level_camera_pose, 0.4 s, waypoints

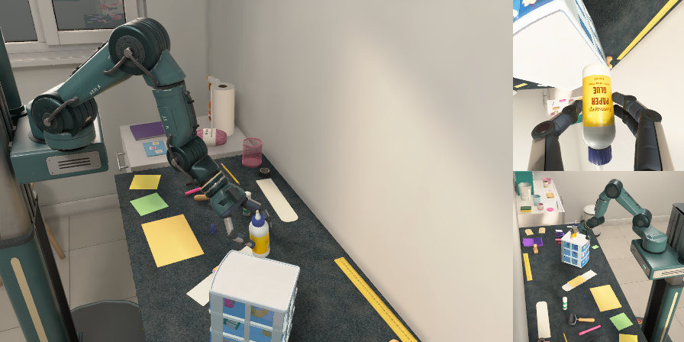R 26 556 660, 68 65 -35, 60 -22 77, 35, tips 0 -26 122, 10 23 123, -10 23 123. Camera 834, 2 52 86, 100 -4 0
R507639415568565465560478577035t500500500i500500500m500500500

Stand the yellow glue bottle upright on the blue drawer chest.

R506640404568562460551500586020t500512497i500490498m500490498
